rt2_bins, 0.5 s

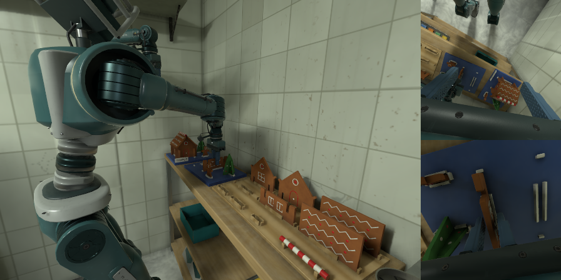R 562 -2 55, -1 0 -100, 20 98 0, 22. L 308 159 446, 0 0 -100, 0 100 0, 110. Base. Camera -101 -682 385, 66 72 -22, 74 -68 0

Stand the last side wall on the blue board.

0 117 122 162 128 128 115 172 128 128 128 128 128 128 0 128 128 128
